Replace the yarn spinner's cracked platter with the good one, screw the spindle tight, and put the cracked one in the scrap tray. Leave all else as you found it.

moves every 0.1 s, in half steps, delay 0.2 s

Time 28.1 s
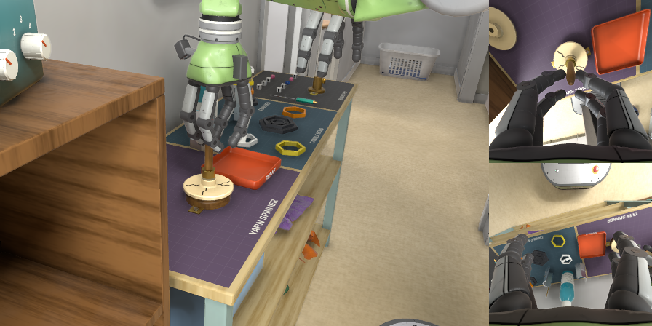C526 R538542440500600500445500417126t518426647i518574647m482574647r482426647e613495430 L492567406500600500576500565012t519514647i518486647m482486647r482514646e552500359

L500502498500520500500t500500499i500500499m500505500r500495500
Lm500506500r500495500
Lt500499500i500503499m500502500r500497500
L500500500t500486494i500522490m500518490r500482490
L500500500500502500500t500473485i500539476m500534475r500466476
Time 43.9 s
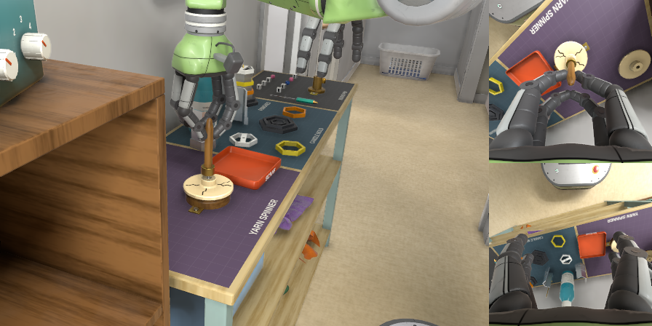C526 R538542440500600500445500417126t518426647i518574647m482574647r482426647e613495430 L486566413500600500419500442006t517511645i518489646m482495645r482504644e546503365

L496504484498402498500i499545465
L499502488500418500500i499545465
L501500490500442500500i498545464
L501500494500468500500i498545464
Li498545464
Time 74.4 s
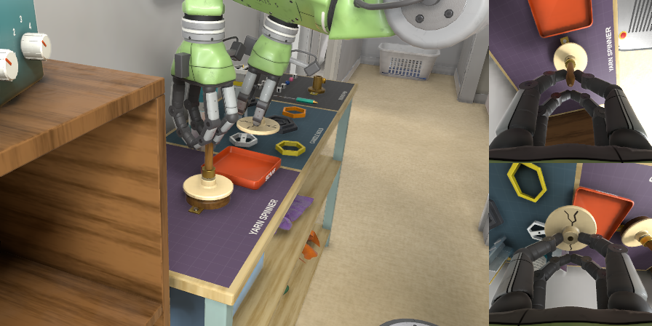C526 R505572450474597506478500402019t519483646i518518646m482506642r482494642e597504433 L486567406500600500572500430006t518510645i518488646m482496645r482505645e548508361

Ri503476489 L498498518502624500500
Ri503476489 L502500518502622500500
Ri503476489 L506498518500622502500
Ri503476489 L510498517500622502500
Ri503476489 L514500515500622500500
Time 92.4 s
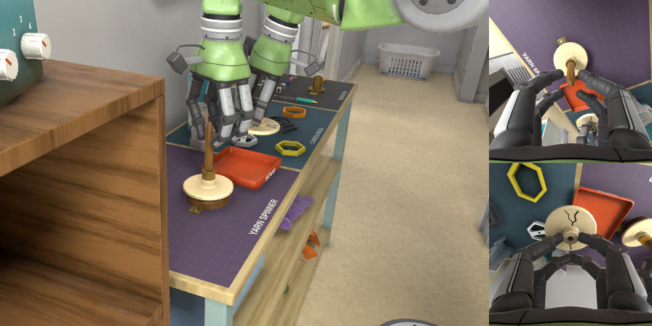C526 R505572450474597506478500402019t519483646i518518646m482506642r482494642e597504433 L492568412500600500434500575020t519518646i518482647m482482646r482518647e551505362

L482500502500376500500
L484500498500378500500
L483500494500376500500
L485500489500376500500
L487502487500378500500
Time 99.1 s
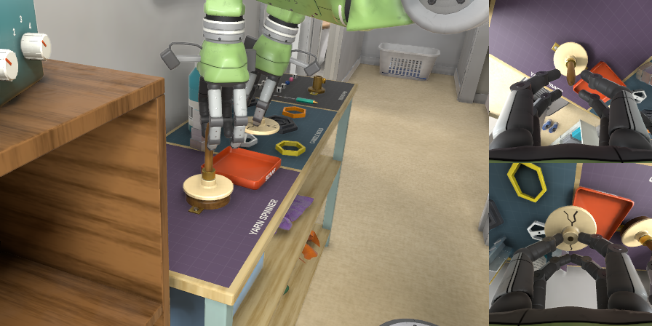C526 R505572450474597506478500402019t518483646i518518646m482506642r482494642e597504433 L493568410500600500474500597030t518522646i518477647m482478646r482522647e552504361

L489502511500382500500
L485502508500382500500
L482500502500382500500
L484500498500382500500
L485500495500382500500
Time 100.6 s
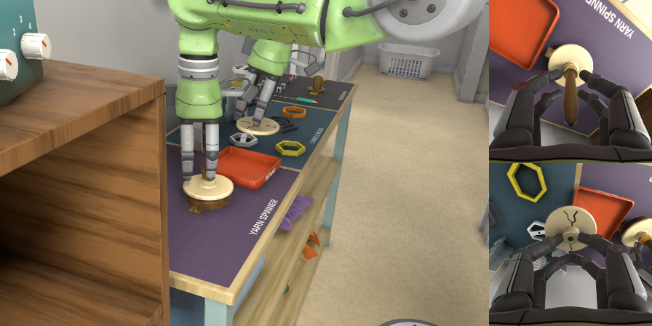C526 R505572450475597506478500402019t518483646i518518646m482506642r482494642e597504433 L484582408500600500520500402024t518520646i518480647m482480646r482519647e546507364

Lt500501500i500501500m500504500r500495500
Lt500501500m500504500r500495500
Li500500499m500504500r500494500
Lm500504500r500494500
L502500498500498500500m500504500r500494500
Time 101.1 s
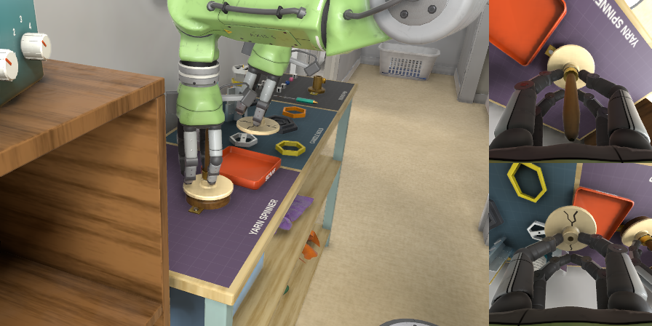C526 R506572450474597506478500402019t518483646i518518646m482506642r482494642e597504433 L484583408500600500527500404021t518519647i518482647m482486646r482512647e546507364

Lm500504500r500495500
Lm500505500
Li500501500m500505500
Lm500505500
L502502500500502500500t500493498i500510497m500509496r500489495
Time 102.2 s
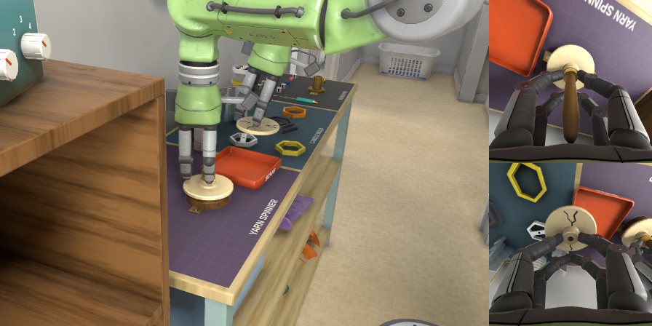C526 R505572450475597506478500402019t518483646i518518646m482506642r482494642e597504433 L484584409500600500494500400016t518515645i518484646m482495645r482504646e545507364

L515500515500618500500
L517500510500616500500
L515500507500594500500
L513500505500568500500
L508500503500538500500
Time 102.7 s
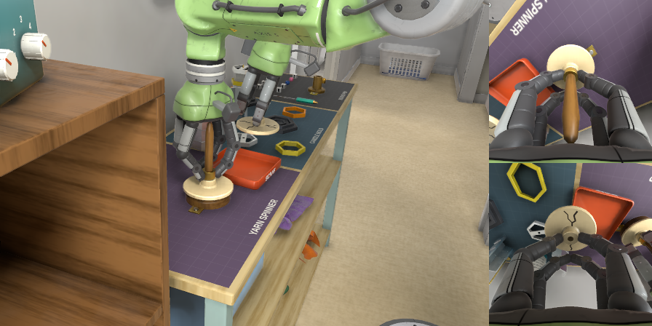C526 R505572450475597506478500402019t518483646i518518646m482506642r482494642e597504433 L487584413500600500410500457015t518515645i518484645m482495645r482503646e546506365

hold
hold
hold
L504498500500506500500
L506498501500516500500
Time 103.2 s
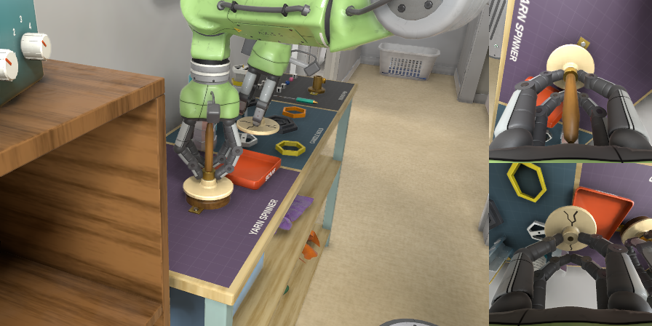C526 R505572450475597506478500402019t518483646i518518646m482506642r482494642e597504433 L488584414500600500401500489015t519515645i518484645m482495645r482503646e546506365

L508498501500524500500
L508498501500528500500
L508498501500530500500
L508498501500530500500
L508498499500528500500
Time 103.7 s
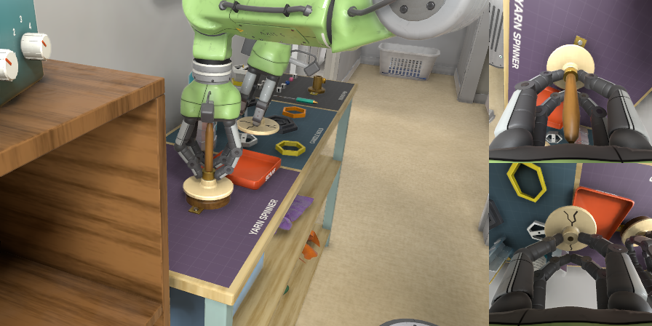C526 R505572450475597506478500402019t518483646i518518646m482506642r482494642e597504433 L489584414500600500400500505015t519515645i518484645m482495645r482503646e547507365

L508498499500528500500
L508500499500530500500
L508498499500530500500
L508498499500530500500
L508500499500528500500
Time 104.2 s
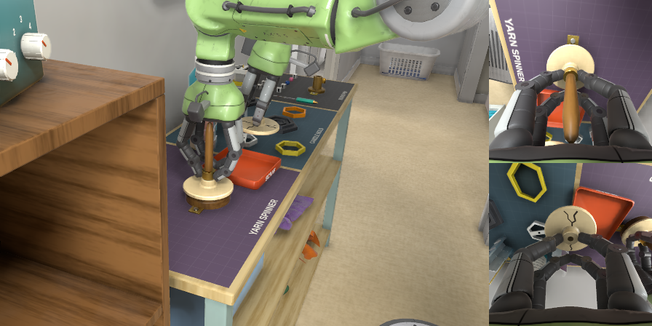C526 R505572450475597506478500402019t518483646i518518646m482506642r482494642e597504433 L490584413500600500405500532015t519515645i518484645m482495645r482503646e548507364

L500500500500490500500
hold
hold
hold
hold
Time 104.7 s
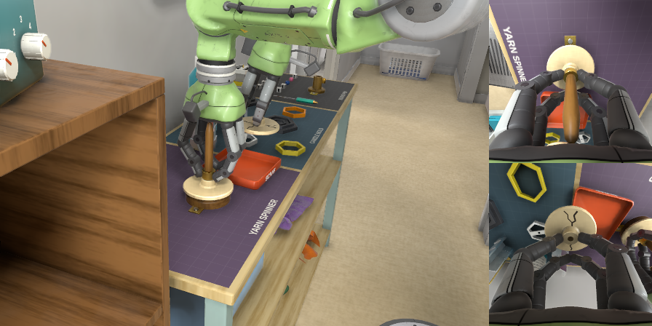C526 R505572450475597506478500402019t518483646i518518646m482506642r482494642e597504433 L490584413500600500408500539015t519515645i518484645m482495645r482503646e548507364

L504500500500510500500
L506498501500518500500
L506498501500522500500
L506500501500520500500t498467480i501545468
L506498501500514500500i501545468
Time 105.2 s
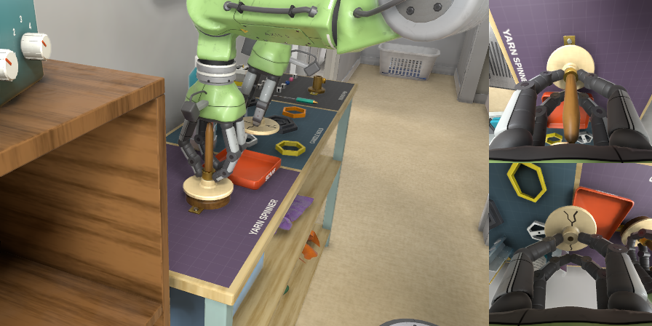C526 R505572450475597506478500402019t518483646i518518646m482506642r482494642e597504433 L490583413500600500410500544015t520515645i518484646m482495645r482503646e548507364

Li501545469
Li501544469
Li501544469
Li502544469
L507498505500506500500i502544469
L509498505500514500500i502544469
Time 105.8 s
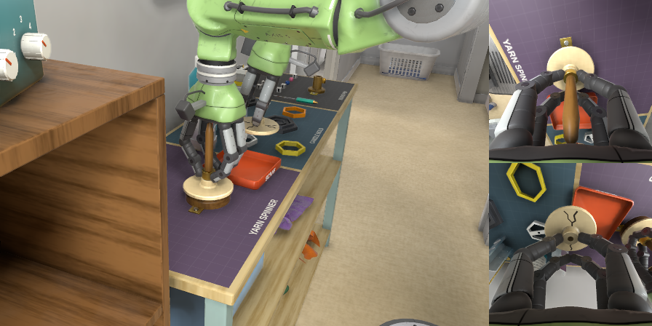C526 R505572450475597506478500402019t518483646i518518646m482506642r482494642e597504433 L490583412500600500415500552014t519515645i518485645m482495645r482503646e549507364

L509498505500518500500i502544469
L509498505500516500500i502544469
L509498505500510500500i502544469
Li502544469
Li502544469
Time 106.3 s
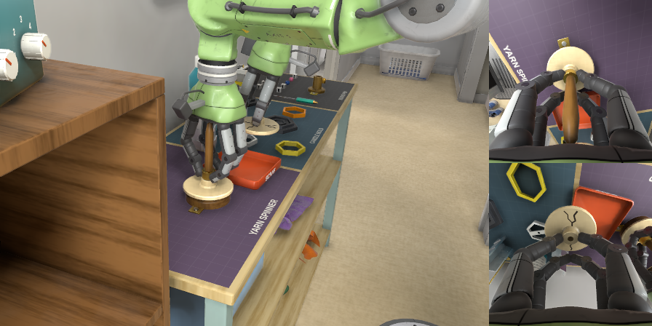C526 R505572450475597506478500402019t518483646i518518646m482506642r482494642e597504433 L491584412500600500420500560014t519515645i518485645m482495645r482503646e549507364

L509498507502502500500i502544469
Li502544469
Ri499476489 Li502544469
Ri499476489 L502500500500500500500i502544469
Ri499476489 Li502544469
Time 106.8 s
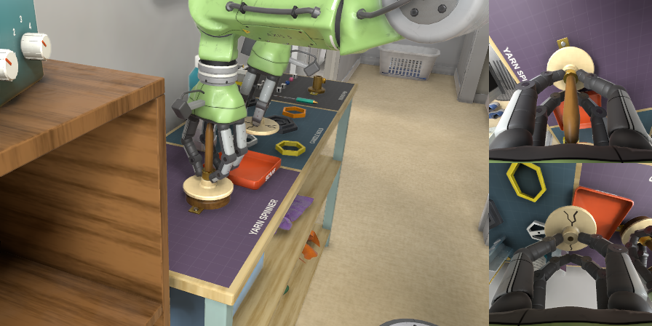C526 R505572450475597506478500402019t518483646i518518646m482506642r482494642e597504433 L491584412499600500421500562014t519515645i518485645m482495645r482503646e549507363

Ri499476489 Li502543469
Ri499476489 L504500504i502543469
Ri499476489 L502500500500500500500i502543469
Ri499476489 Li502543470
Ri498476489 Lm500542464r500456461
Rm500490494 Lm500541464
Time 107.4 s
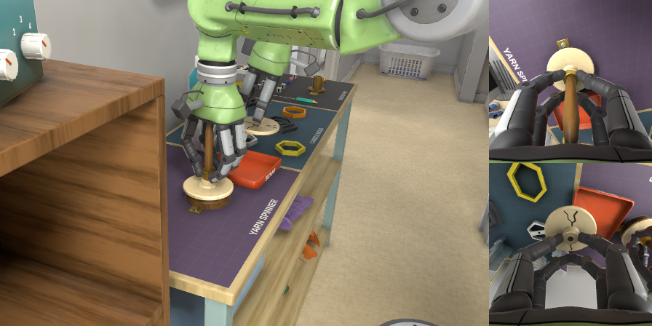C526 R505572450475597506478500402019t518483646i518518646m482506642r482494642e597504433 L490584412500600500421500561013t519514645i518486645m482495645r482503646e549507363

L502500500500500500500r500457461
Rr500510494 Lm500540465r500458461
Rt501516494m500491495r500509495 Lm500539465r500459461
Lm500538465
Rr500508495 Lm500538465r500461462
Rt500516493r500509495 L504500502t500481491i500527486m500522484r500478483
L509498507500502500500t500498499i500503499m500497500r500503500
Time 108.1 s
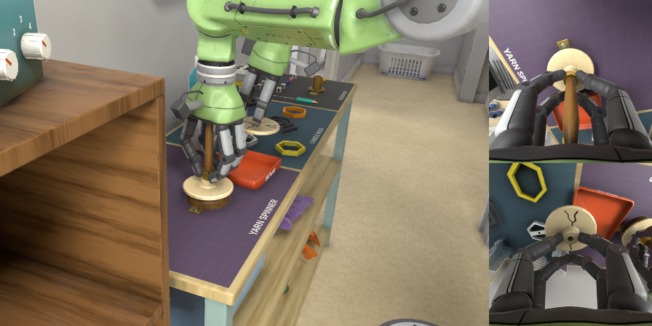C526 R505572450475597506478500402019t519483646i518518646m482506642r482494642e597504433 L490584412500600500421500561012t518514645i518486645m482494644r482503645e549507363

Rm500490495 L511498509t500501500i500499500m500493502r500508502
Rr500510495 Lt499501500i500499500m500492502r500508502
L507500505502498500500t499501499i500499499m500493501r500507501
L504500504t499500499i500499499
L502496502500498500500t500507500i500493500m500489501r500511501
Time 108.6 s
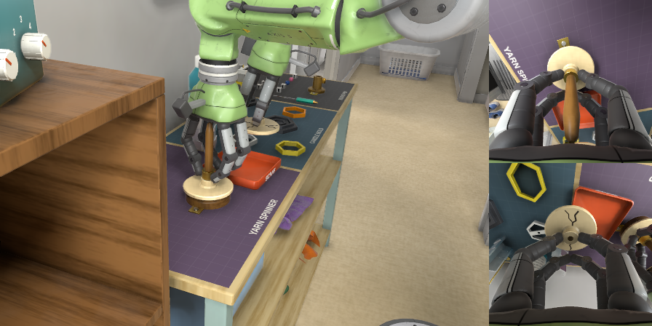C526 R505572450475597506479500402019t519483646i518518646m482506641r482494641e597504433 L491583412499600500421500561018t519517646i518483646m482490644r482507645e549507364

L502484500500496500500t500515500i500485500m500483501r500520501
L500470500500494500500t500515501i500485501m500484502r500519501
L500456500500492500500t500507501i500493501m500490501r500512500
R500504496 L500440500500490500500t500500501i500499501
R495510488500496500500 L500426500500490500500t500497500i500502500m500499500r500501500
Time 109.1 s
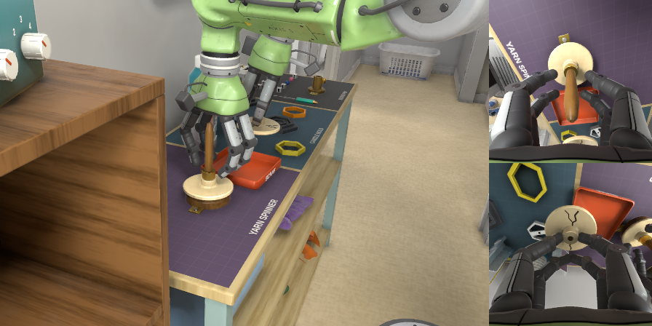C526 R506572450475597506478500402019t519483646i518518646m482506641r482494641e597504433 L491580413500600500419499559046t518531646i518470646m482471646r482528647e550507363

R490516477500494500500 L500420500500488500500
R483524468500492500500 L500418500500488498500m500501500r500499500
R480532460500490500500 L498418496498484498500
R478532460500490500500 L495416486498478498500
R482532464500490500500 L493430469500474498500m500501500r500499500
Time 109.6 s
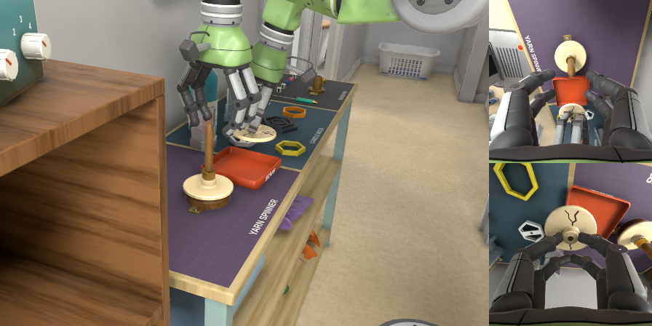C526 R504574447475597505481500402019t519483646i518518646m482506641r482494641e595504433 L491563413499600501414499551046t518531646i518469646m482468647r482532646e550504363

R485534469498492500500 L489456445500474500500m500501500
R490538479498494502500 L488482435498478500500
R495536488500498502500 L491494451498486498500
R502530496 L497500472498492498500
R502520500 L499500488
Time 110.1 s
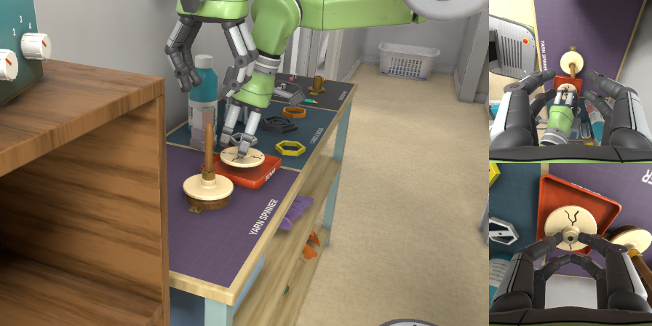C526 R498584437474597502490500401019t519483646i518518646m482506641r482494641e588503431 L489545403499600501405499531046t518531646i518469646m482469647r482531646e550501360

R504514502t500509497i500486495m500494498r500506498
R500506500t500501500i500498500m500499500r500501500
Rt500499500i500501500m500501500r500499500
R502506500t500498500i500501500m500501500r500499500
Rt500498500i500502500m500502500r500498500
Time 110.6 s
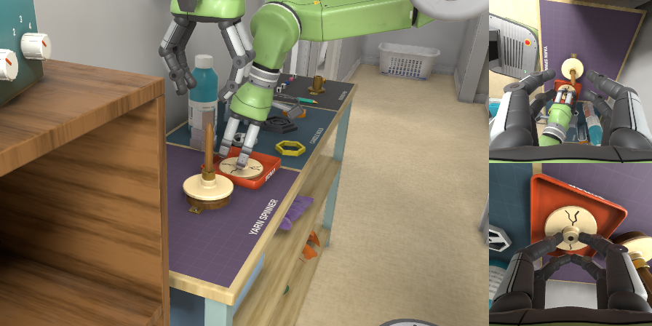C526 R498588437474597503490500401020t519483646i518519646m482506642r482494642e587503431 L488545400500600500404500528046t518531646i518469646m482469647r482531646e550501359

Rt500497500i500502500m500502500r500498500
Rt500490500i500509500m500512502r500488502 L502502500
Rt499487500i500512500m500516503r500484503
Rt499487501i500513501m500515503r500485503
Rt499491501i500511501m500510502r500490502
Ri500509501m500506501
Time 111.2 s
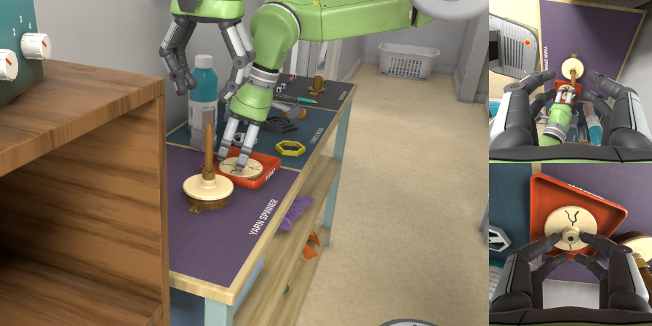C526 R498589437474597503490500401029t519477646i518523645m482514643r482486643e587503431 L488545400500600500404500528046t518531646i518469646m482469647r482531646e550501359

Rt500498500i500504501m500503501r500497501
Rt500506499i500492499m500494499r500506499
Rt500513498i500482497m500484496r500516496
R504500500t500518496i500474493m500476492r500524492
R502488500i500481495m500485495r500515495
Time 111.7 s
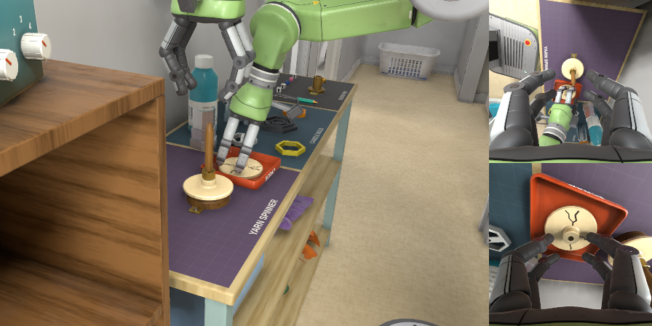C526 R498589437474597503490500401047t518468646i518531646m482526646r482474646e587503431 L488545400500600500404500528046t518531646i518469646m482469647r482531646e550501359

R500472500t500492502i500511503m500515504r500485504
R500454500t501490503i500516505
R502442500t501490503i500517504m500518505r500482505
R502436500t500497501i500506501
R502444500t500501500i500499500
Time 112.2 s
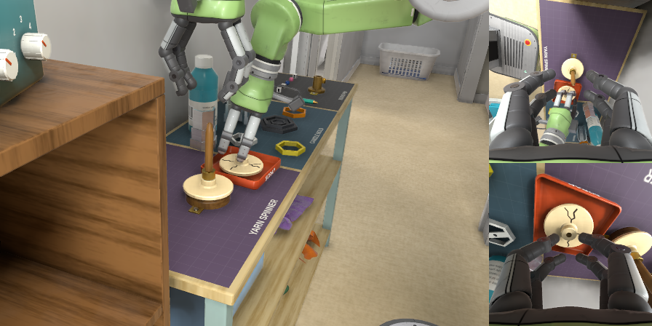C526 R498583437474597503490500401034t518474646i518524646m482520645r482480645e589503431 L488545400500600500404500528046t518531646i518469646m482469647r482531646e550501359

R502462500i500497499
R500480500
R500492500
hold
hold
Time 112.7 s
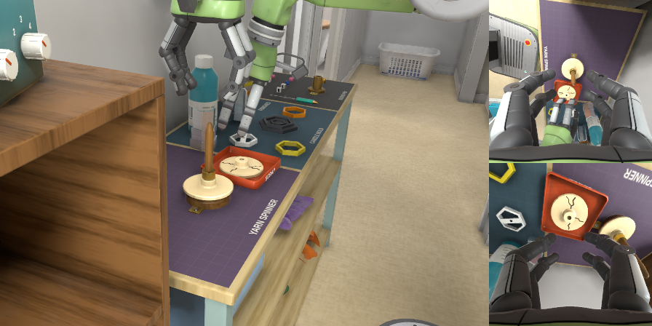C526 R498571437474596503490500401041t519471647i518528647m482528647r482472647e591502431 L488545400500600500404500528046t518531646i518469646m482469647r482531646e550501359

hold
hold
hold
hold
hold
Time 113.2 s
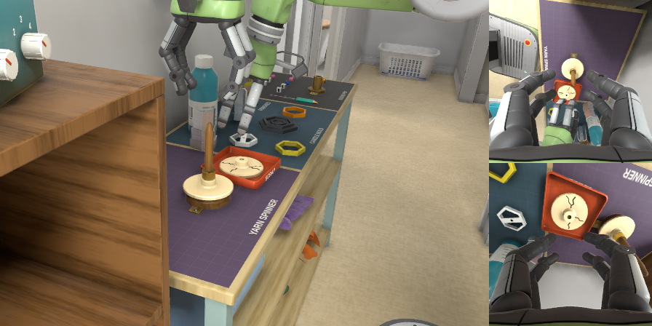C526 R498570437474597503490500401040t519471647i518528646m482528647r482472647e591502431 L488545400500600500404500528046t518531646i518469646m482469647r482531646e550501359

hold
hold
hold
hold
hold
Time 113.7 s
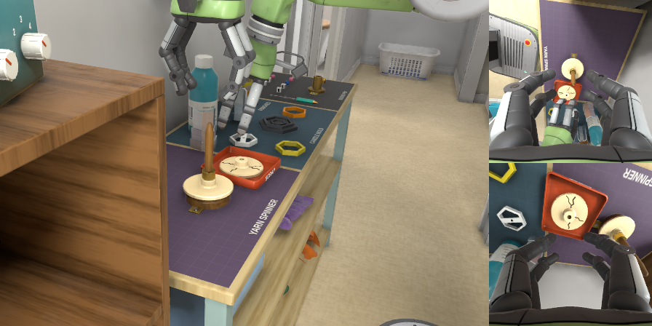C526 R498570437474597503490500401040t519471647i518528646m482528647r482472647e591502431 L488545400500600500404500528046t518531646i518469646m482469647r482531646e550501359

done
